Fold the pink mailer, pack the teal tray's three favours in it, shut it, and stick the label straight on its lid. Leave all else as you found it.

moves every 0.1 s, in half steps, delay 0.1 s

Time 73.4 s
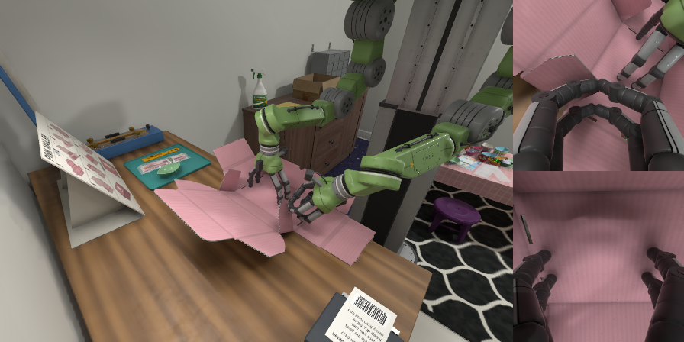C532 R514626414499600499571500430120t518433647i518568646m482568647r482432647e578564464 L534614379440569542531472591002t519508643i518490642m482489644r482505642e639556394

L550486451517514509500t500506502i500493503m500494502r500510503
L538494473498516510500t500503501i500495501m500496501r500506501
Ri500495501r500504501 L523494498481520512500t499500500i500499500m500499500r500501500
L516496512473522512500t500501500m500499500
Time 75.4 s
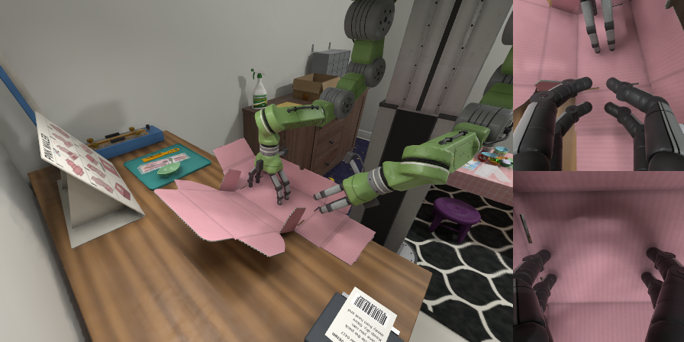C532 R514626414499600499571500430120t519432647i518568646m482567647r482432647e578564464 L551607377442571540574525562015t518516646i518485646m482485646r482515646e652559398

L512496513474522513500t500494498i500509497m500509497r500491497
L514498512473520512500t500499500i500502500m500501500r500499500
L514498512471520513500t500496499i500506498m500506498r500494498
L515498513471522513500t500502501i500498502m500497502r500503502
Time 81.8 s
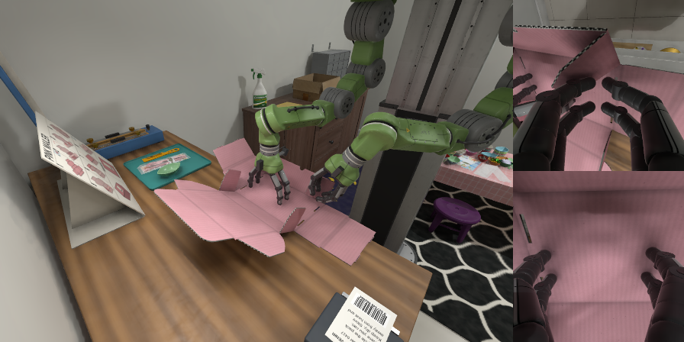C532 R514626414499600499571500430119t518433647i518567646m482567647r482432647e578564464 L555616395459589519562542434006t519511646i518489647m482489647r482512646e655567407

L570516461493498504500
Rr500507501 L569522478485496508500
L563524494477494513500
L556524505470492517500
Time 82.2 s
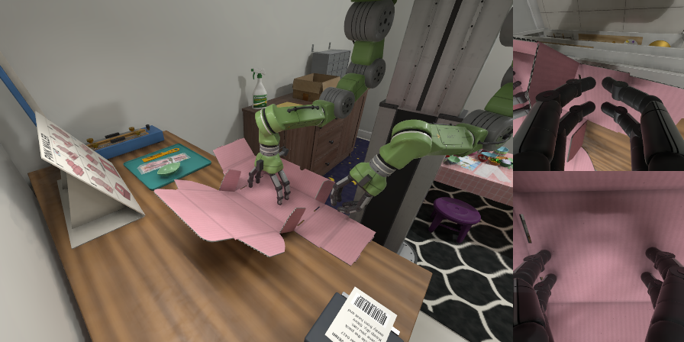C532 R514626414499600500571500430119t518433647i518567646m482567646r482432647e578564464 L570618386452588509561540432007t519511646i518489647m482489647r482512646e674569413

Ri500487504 L556524508468490518500
L556522508468490518500
L555524507468492518500
L546536506471494519500
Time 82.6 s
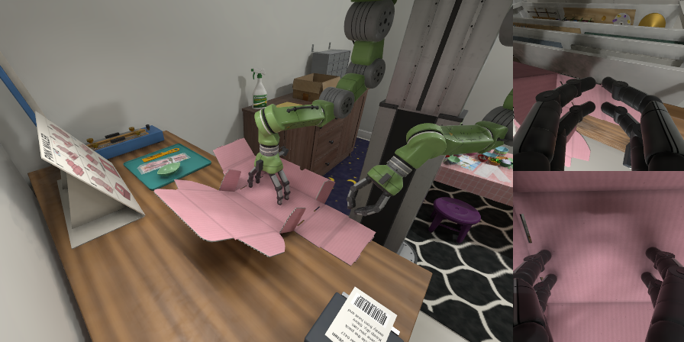C532 R514626414500600500572500430119t518433647i518568647m482567646r482433647e578564464 L581622386442581489561534428007t519511646i518489647m482489647r482512646e691569417

Rt500505501m500499501 L531554507475494517500
L515574508479496516500
L504592507481500515500
L487586495485502511500
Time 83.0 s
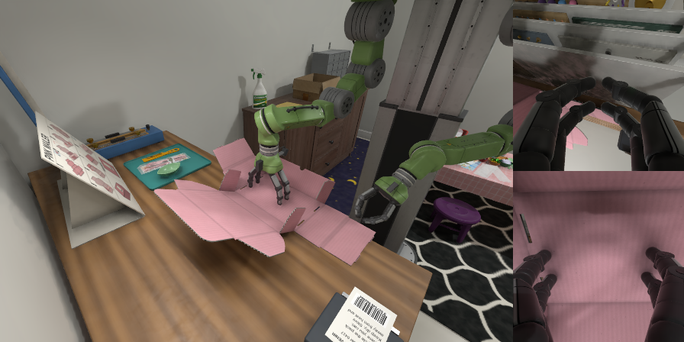C532 R514626414500600500572500430119t518433647i518568647m482567647r482433646e578564464 L587633386433570474559529425007t519511646i518489647m482489647r482512646e704568416

L468560477488502505500
Ri500486503 L462526470493506504500
L467492476495512507500
L475466485498518510500
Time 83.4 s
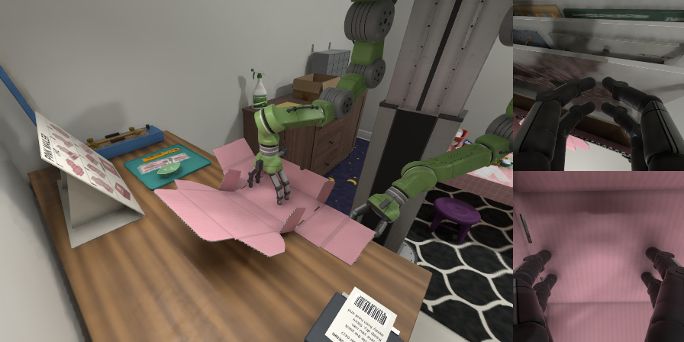C532 R514626414500600500572500430119t518433647i518568647m482567647r482433646e578564464 L581642380428564473554526420007t519511646i518489647m482489647r482512646e698574417

Rm500499500 L482448492501522510500
L482442495508522506500
L476442492520520501500t499500500
Rr500507502 L472444490529516496500
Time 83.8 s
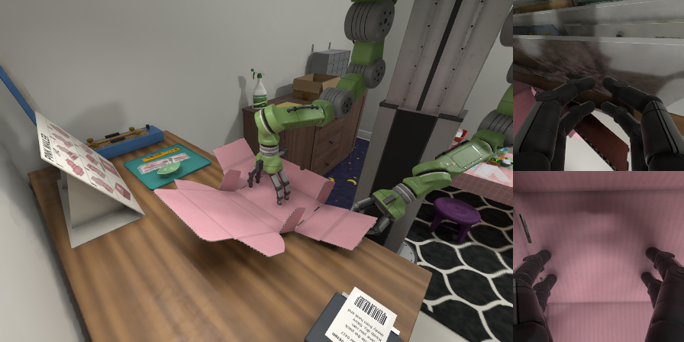C532 R514626414500600499571500430119t518433647i518567647m482567647r482433646e578564464 L578631378422561486541532415007t519511646i518489647m482489647r482512646e696573423

L469448490533514492500
L469454496533510486500
Rr500507503 L467462503532504479500m500500499
L466466510530500473500
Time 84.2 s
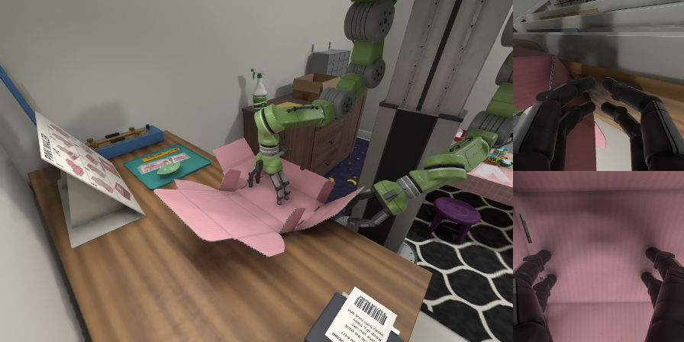C532 R514626414500600500571500430119t518433647i518567647m482567647r482433646e578564464 L572621377426567506537549421007t518511646i518489647m482489647r482512646e685573422

L464468511525498471500
L458460511521494473500
Ri500487503m500501500r500507502 L451448509515492472500m500499501
Rt501504501 L444444513510494475500
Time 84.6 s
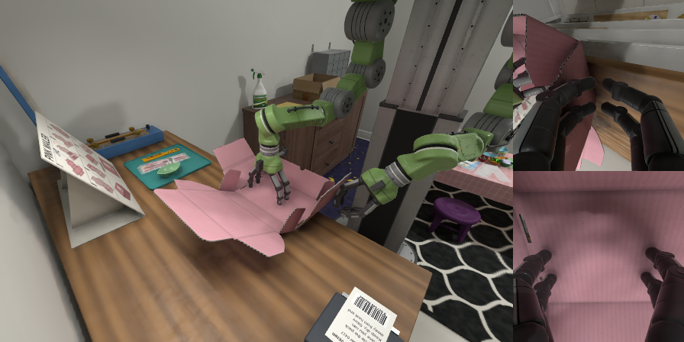C532 R514626414499600499571500430118t518433647i518567647m482567647r482432647e578564464 L565612379439577517549553431007t518511646i518489647m482490646r482512646e673571413

L442450520505496476500m500499501
L443464530504496480500i500499500
L444480540504500483500
L456492538503502489500i500498500
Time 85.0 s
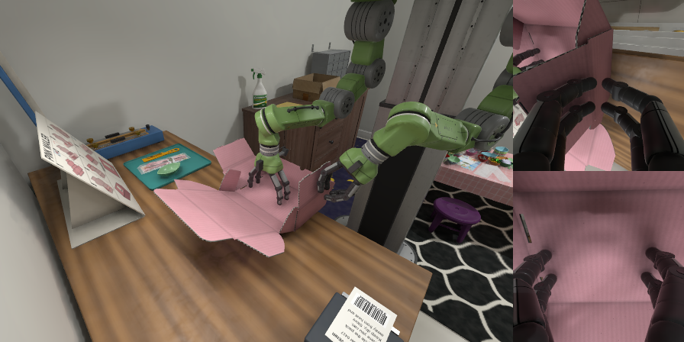C532 R514626414499600499571500430118t519433647i518567647m482567647r482432647e578564464 L552602385452586518560547435005t518511646i518490646m482488647r482512646e654564405

L476498522
Rt500503501
Rr500507501 Li500497501
Li500497501
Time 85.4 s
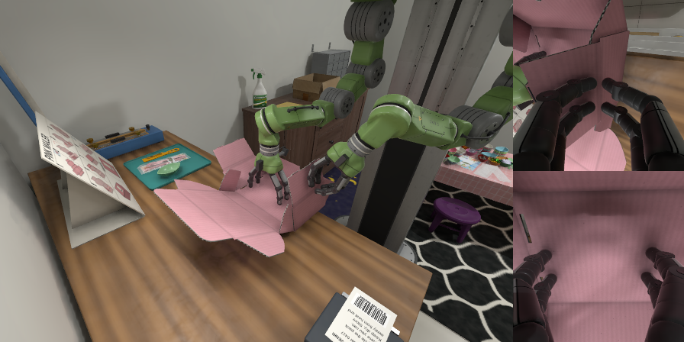C532 R514626414499600499571500430118t519433647i518567647m482567647r482433647e578564464 L549602388454587519560546435005t518511646i518490646m482488647r482512646e651563404

Ri500487503 Li500497501
hold
Rt500502501 L500506503
Rm500501500
hold
Rr500506502
hold
Rr500505502 L500498503499500499500t500503500i500495500m500497499r500503500
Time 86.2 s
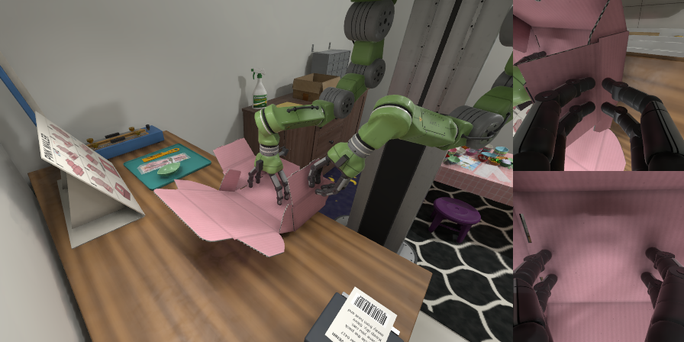C532 R514626414500600500571500430118t519433647i518567647m482567647r482433647e578564464 L549602388454587519560546435007t518511646i518488647m482488647r482512646e651563404

L504464499488498490500t500509500i500488500m500491499r500509500
Rt500502500 L512430489480496481500t500503500i500493500m500497500r500503500
Rm500502500 L527428473478496479500t500506500i500490500m500494500r500506500
Ri500488503 L542448457481498479500t500509500i500487500m500491501r500509501
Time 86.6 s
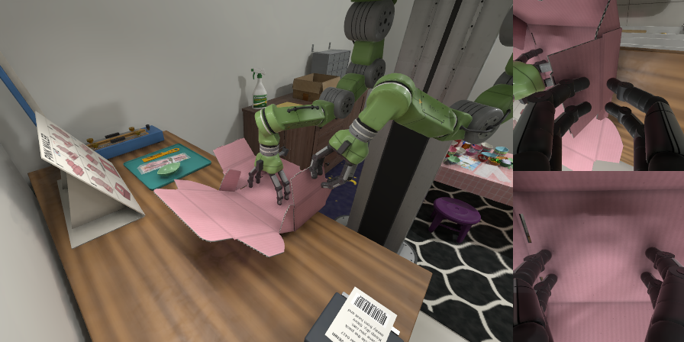C532 R514626414499600499571500430118t519433647i518567647m482567647r482433647e578564464 L551592386461591510564535432020t518517646i518481647m482483646r482517646e649560404

Rt499501501 L555470439487498480500t500512500i500483499m500488500r500512500
L561484431490498480500i500485499
L557494432491498481500i500496500r500505500
Rr500505501 L542500445492500483500i500503500
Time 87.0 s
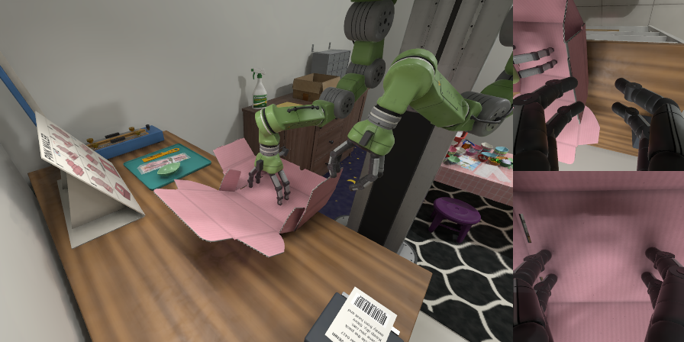C532 R514626414499600499571500430118t519433647i518567647m482568647r482433647e578564464 L563585372473596501569520430048t518528647i518464646m482472646r482528646e649553403

Rt499501500r500505501 L498512477494500484500i500507501
L454522506496502487500
Rm500501499 L431528522498502489500
L428528528499502490500
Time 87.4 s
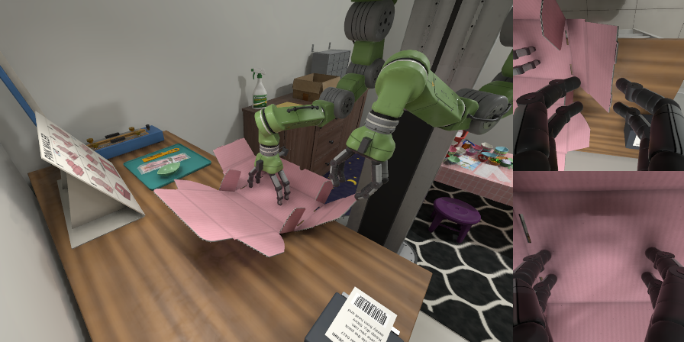C532 R514626414500600499571500430118t518433647i518567647m482568647r482433646e578564464 L560588368483599498570510429043t518529646i518470647m482471646r482529647e643551400

Rr500504502 L428528528500502492500
Ri500489504 L429528527500502492500
Rm500499501 L431528528500502492500
L435526527499500493500
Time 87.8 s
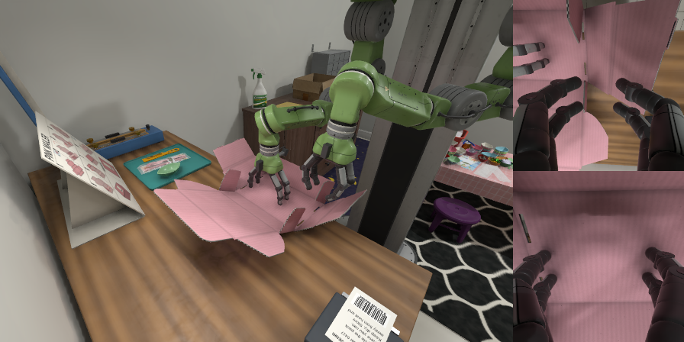C532 R514626414500600499571500430118t518433647i518567647m482569646r482433647e578564464 L545594373491600498569505428042t518529646i518471647m482471646r482529647e628547399

Ri500489503 L458516517
Rm500499500
L501504501
hold
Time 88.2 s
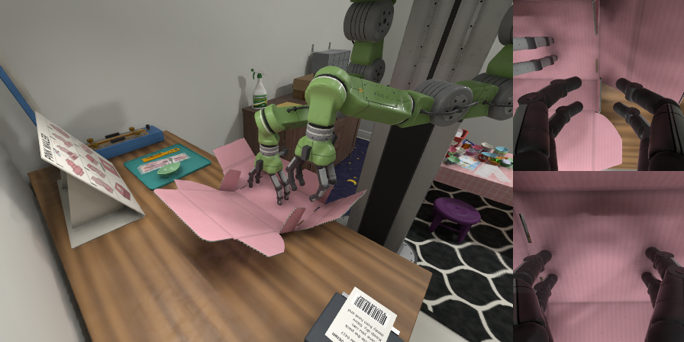C532 R514626414500600499571500430118t518433647i518567647m482568647r482433647e578564464 L538596376494600497569503428042t518529646i518471647m482471646r482529647e619545399

L501504501500502500500
Rt500501500r500503501
Ri500490502 L499518501t500498500i500503500m500502500r500497500
Rt501500500 L499544499500502500500t500494499i500510498m500509498r500491498
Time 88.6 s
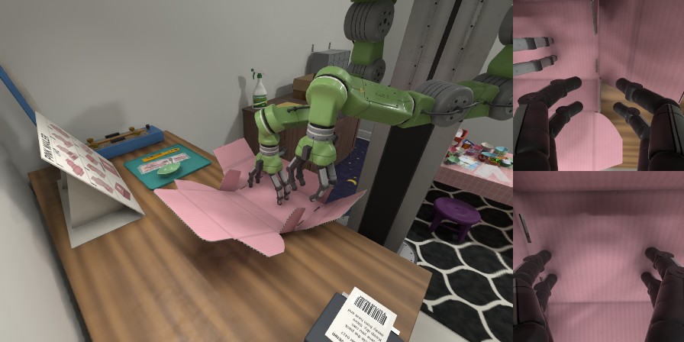C532 R514626414500600499571500430118t518433646i518567647m482567647r482433647e578564464 L538596376493600497569503427042t518529646i518471647m482471646r482529647e619545399

L499560496t500497500i500504500m500504500r500497500
L500560494500502500500t500492498i500511497m500511497r500489497
Rt500501501 L501552499t500499501i500500501m500500501r500500501
L501546501t500496499i500506499m500505499r500494499
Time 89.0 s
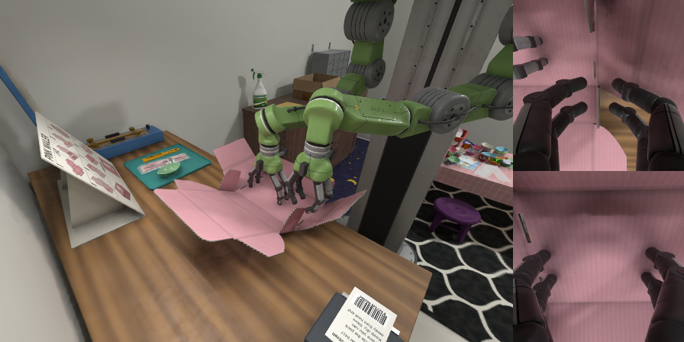C532 R514626414499600499571500430119t519432646i518567646m482567647r482433646e578564464 L538608375494600498568503427026t518522645i518480645m482479645r482520645e619549398

Rr500503502 L501534504t500489497i500516495m500515495r500485495
Ri500491503 L500518503t500500501i500498501m500498501r500502501
hold
Rm500501500 Lt500507502
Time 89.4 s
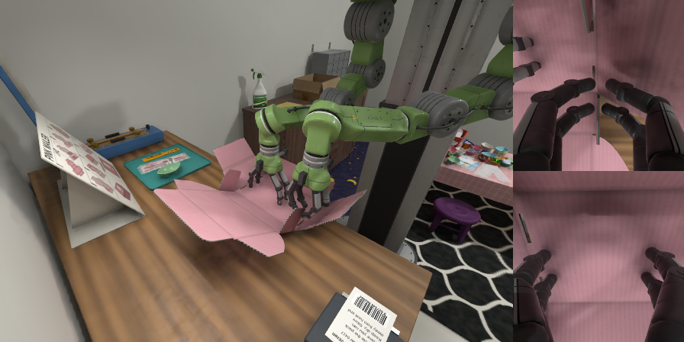C532 R514626414499600500571500430118t519432647i518567646m482567647r482433647e578564464 L538613375493600498568503426016t518518645i518486645m482485644r482515644e619552398

Lt500496500i500503501m500502501r500498501
Rr500502501 Lt500495500i500505500m500504500r500496500
Lt500495500m500504500r500495500
Lt500495500i500505500m500504500r500495500
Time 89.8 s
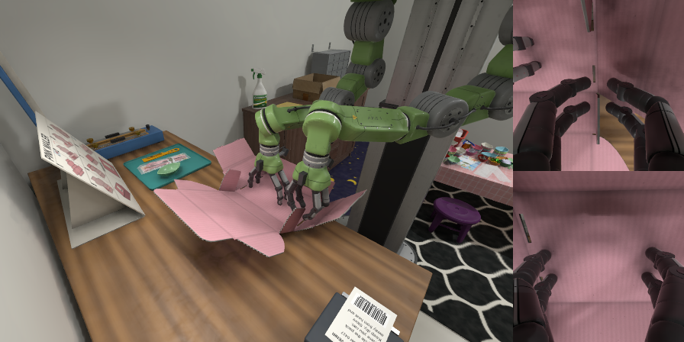C532 R514626414499600499571500430118t519433647i518567647m482568647r482433647e578564464 L538613375493600498568503426018t518517647i518483647m482482646r482518646e619552398

Rm500499500 Lt500495500i500505500m500504500r500495500
Lt500495500i500505500m500504500r500495500
Rt500500499 Lt500495500i500505500m500504500r500495500
Rr500502500 Lt500495500i500505500m500504500r500495500
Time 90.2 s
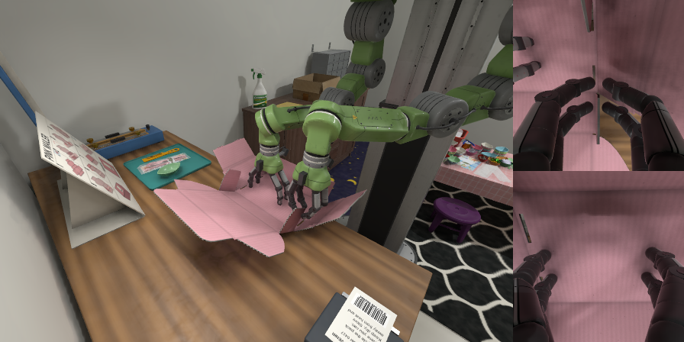C532 R514626414499600499571500430118t519433647i518567647m482567647r482433647e578564464 L538613375493600498568503426007t518511647i518488647m482486646r482512647e619552398

Ri500492503 Lt500495500i500505500m500504500r500495500
Lt500495500i500505500m500504500r500495500
Rt500500501 Li500504500m500504500r500495500
Rr500501501 Lm500505500r500499500
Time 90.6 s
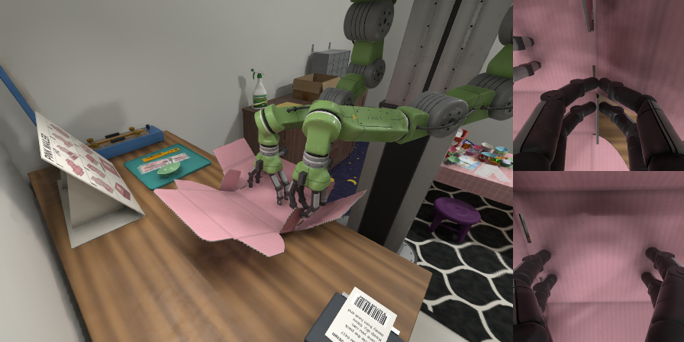C532 R514626414500600499571500430119t519433646i518567647m482567646r482433646e578564464 L538613375493600498568503426000t518506647i518493648m482490647r482507647e619552398

L503504503t500497498i500506497m500504498r500496498
Lt500496498i500507497m500505498r500494497
Rr500501501 Lr500494497
Li500506497m500504498
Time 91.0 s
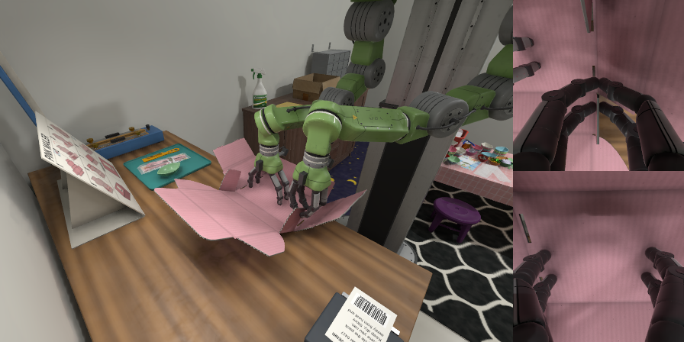C532 R514626414500600500571500430118t519432647i518567647m482567647r482433646e578564464 L538613375493600498568503426000t518506647i518494647m482491647r482507647e620552398

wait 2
Ri500493503 L501502501i500505497
L501500501t500497498
hold
Ri500493502 Li500505498
hold
Rt499500500r500500501
L501502504
L499504517494490497500
